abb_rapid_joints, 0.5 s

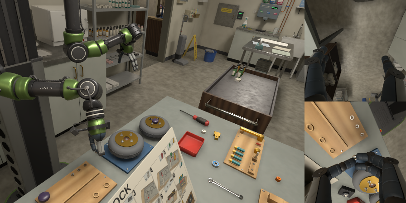R joints -30 -2 96 -36 -76 -113, 463 -75 95, 0 1 -100, -83 56 0, 0, tips 0 -8 129, 12 10 131, -12 5 129. L joints 63 -7 118 -43 -111 -86, 166 550 193, 4 13 -99, -98 17 -1, 126, tips 0 75 145, 12 -74 147, -12 -74 147. Torso joints 845. Base. Camera 837 -486 648, -35 79 -50, 88 46 12
T_ROB_R: MoveAbsJ [-29.5,-1.7,96.0,-35.9,-76.4,-113.1], vmax, fine, tool0;
T_ROB_R: g_MoveTo 0.0;
T_ROB_R: Set_thumb [0.0,-7.7,129.4];
T_ROB_R: Set_index [11.5,10.1,131.4];
T_ROB_R: Set_middle [-11.5,5.4,129.4];
T_ROB_L: MoveAbsJ [62.9,-7.5,118.2,-42.8,-110.6,-85.6], vmax, fine, tool0;
T_ROB_L: g_MoveTo 126.1;
T_ROB_L: Set_thumb [0.0,75.2,145.4];
T_ROB_L: Set_index [11.5,-74.1,146.5];
T_ROB_L: Set_middle [-11.5,-74.1,146.5];
Set_torso [844.8];
Set_base [0.0,0.0,0.0];

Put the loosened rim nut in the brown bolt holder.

T_ROB_R: MoveAbsJ [-28.5,4.0,76.8,-39.9,-87.0,-78.9], vmax, fine, tool0;
T_ROB_R: Set_thumb [0.0,-3.2,126.9];
T_ROB_R: Set_index [11.5,4.1,128.4];
T_ROB_R: Set_middle [-11.5,5.2,129.3];
T_ROB_L: MoveAbsJ [62.9,-7.5,118.3,-42.8,-110.6,-85.6], vmax, fine, tool0;
Set_base [-0.2,-0.1,0.0];
